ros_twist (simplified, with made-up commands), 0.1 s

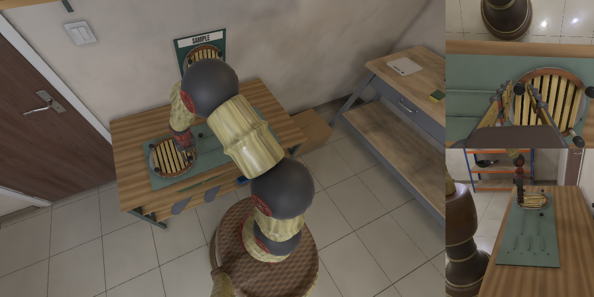R 525 136 77, 1 0 -100, -5 100 0, 37. Camera 39 166 938, 46 -21 -86, -41 -91 0

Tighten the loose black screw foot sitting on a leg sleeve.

twist: {linear: {x: 0.000, y: 0.000, z: 0.000}, angular: {x: 0.00, y: 0.00, z: 0.00}}
gripper: {position: 0.021}
